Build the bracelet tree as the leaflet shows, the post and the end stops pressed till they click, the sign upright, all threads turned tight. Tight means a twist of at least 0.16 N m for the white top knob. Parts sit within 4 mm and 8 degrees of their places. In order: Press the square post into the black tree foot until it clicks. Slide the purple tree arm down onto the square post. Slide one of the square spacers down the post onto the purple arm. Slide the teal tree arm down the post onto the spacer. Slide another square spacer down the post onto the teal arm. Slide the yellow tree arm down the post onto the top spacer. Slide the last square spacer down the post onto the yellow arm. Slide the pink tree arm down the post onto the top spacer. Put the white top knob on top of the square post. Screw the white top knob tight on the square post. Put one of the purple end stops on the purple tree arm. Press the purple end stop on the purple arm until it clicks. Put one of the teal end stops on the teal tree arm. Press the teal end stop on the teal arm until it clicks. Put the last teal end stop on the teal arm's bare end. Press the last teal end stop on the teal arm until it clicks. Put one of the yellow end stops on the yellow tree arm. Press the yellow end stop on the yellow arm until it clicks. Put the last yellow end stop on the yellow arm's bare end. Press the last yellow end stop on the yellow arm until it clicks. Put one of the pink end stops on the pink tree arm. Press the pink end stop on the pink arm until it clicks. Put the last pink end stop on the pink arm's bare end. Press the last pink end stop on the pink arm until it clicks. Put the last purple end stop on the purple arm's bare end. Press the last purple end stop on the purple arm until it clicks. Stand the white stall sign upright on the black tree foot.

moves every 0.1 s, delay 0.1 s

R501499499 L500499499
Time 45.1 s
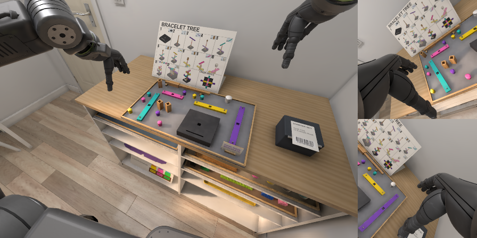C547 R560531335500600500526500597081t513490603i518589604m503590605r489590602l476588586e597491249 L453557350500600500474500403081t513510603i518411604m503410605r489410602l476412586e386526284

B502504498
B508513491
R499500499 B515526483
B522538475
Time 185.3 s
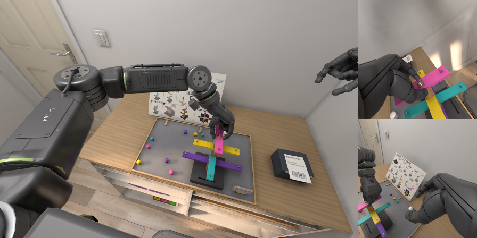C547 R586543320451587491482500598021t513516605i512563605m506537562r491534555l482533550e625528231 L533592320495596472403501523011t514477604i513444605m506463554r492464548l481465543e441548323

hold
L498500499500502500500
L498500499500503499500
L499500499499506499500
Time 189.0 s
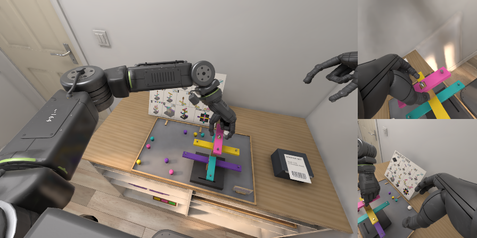C547 R585548323453588491483501599058t512505604i520574605m505577605r491534555l482533550e625528233 L533590320492596472406502534021t513484605i512438605m506464562r492467555l482467550e444549324

R482565534499505489500t500506500i500494500m500495500 L469477514496486500500t500491498i501507499m500500499r500499499l500500499
R481569536499506488500t500501500i500499500e489501539 L449488515494479500500t499497499i500502500m499500500r500499500l500501500
R479571537499506488500t501505500i500498500m500499500e485501544 L435499514492473500500t500494499i500506499m500500499r500500499l500500499
R479571537499506487500t500501500i500498500m500498500e481503549 L427507513490469500500t500503501i500497501m500500501r500500501l500500501
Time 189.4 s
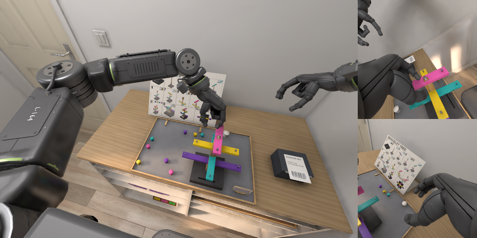C547 R580569335463593491489505599045t512511604i520568605m505570605r491534555l482533550e623529242 L523583325497594467402503517014t513479604i513442605m505464562r492466555l482467550e434545322

R480572537499506487500t500503500e477507552 L425510513489468500500
R481572537499506487500t500499500m500498500e472510555 L426511513489468500500t500504501
R482572537499506488500e466513557 L430510512490469501500
R482572537500505488500e461518557 L440508510492473501500
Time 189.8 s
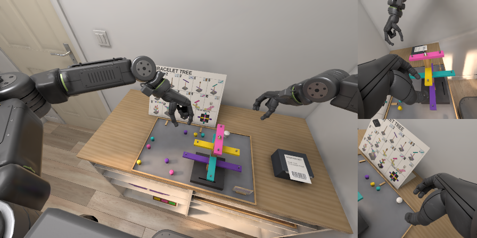C547 R574597349478597491497509600041t513513604i520566605m505567605r491534555l482533550e614532263 L497586330514589457403503476017t513481605i513439606m505464562r492466556l482467550e403547308

R482572538500505488500e456525556 L455505507494480501500
R482571538500505487500e455540551 L472503504496488501500
R483571537500506488500 L486502502
R485568533500506489500 L495501500499498500500
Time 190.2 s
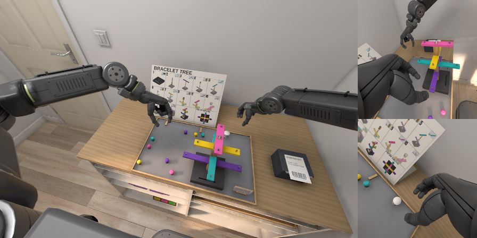C547 R569618360489599490503511599042t513512604i520566605m505566605r491534555l482533550e604538276 L486588332521587455409501458018t513481605i513439606m505464562r492466556l482467550e395547300

R487562528500505491500
R490549519501503493500
R494535509
R498520502501501497500
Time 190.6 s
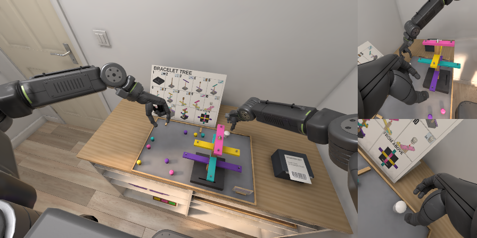C548 R565637369498599489508511599042t513512604i520566605m505566605r491534555l482533550e589554287 L485588332522586455410501457018t513481605i513439606m505464562r492466556l482467550e394547299

R501510499
hold
hold
hold
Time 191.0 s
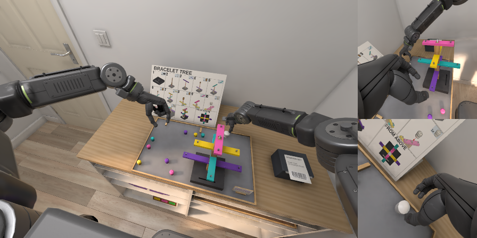C547 R565641369499599489509511599042t513512604i520566605m505566605r491534555l482533550e585558288 L485588332522587455409501458018t513481605i513439606m505464562r492466556l482467550e394547299

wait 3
L502499498
R501498498 L503499498
hold
hold
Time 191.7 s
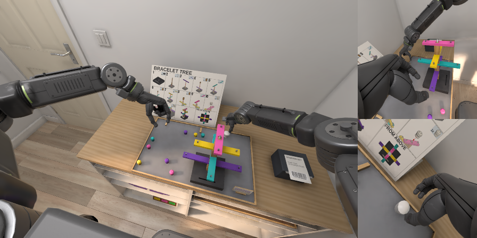C547 R565641369499599489509511599042t513512604i520566605m505566605r491534555l482533550e585558288 L485588332522587455409501458018t513481605i513439606m505464562r492466556l482467550e394547299

hold
R500503498
R500508498
R500517498
